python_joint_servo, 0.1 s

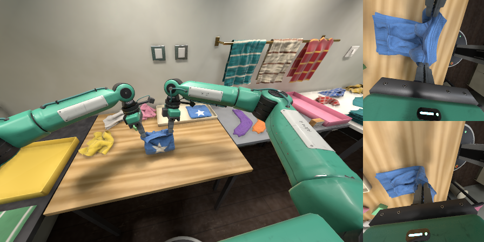R joints 92 26 -88 89 -73 90 147, 584 -55 930, -22 16 -96, -97 -12 20, 3. L joints 90 30 -85 92 105 -90 -25, 578 75 932, -19 -19 -96, -98 -1 20, 3. Torso joints 537. Base. Head -12 38. Camera 140 -18 1340, 76 -16 -62, -21 -98 0
right.servo_j([1.611, 0.457, -1.537, 1.553, -1.269, 1.572, 2.572])
right.gripper.move(0.003)
left.servo_j([1.579, 0.521, -1.486, 1.614, 1.839, -1.577, -0.434])
left.gripper.move(0.003)
torso.move(0.537)
base.move(0.000, 0.000, 0.000)
head.move(-0.208, 0.670)

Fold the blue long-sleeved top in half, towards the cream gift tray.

right.servo_j([1.591, 0.405, -1.536, 1.416, -1.245, 1.620, 2.516])
right.gripper.move(0.001)
left.servo_j([1.565, 0.479, -1.491, 1.488, 1.868, -1.613, -0.496])
left.gripper.move(0.002)
torso.move(0.541)
